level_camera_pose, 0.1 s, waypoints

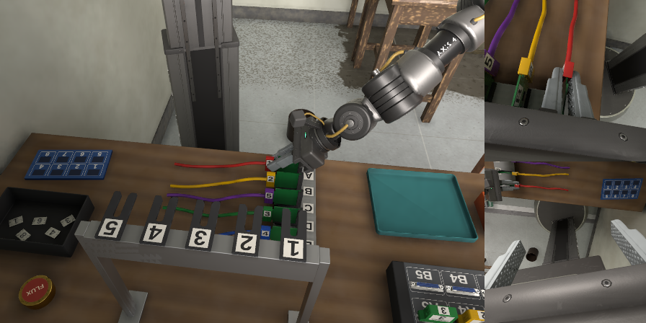R -145 154 564, 0 100 0, -98 0 -21, 110. L 71 619 553, -71 70 9, 13 1 99, 9. Camera 660, 0 74 67, 100 0 0
R464538391500600500402500479110 L518655388429570509513501599009

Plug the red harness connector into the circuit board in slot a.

L520655388430571508513501599000
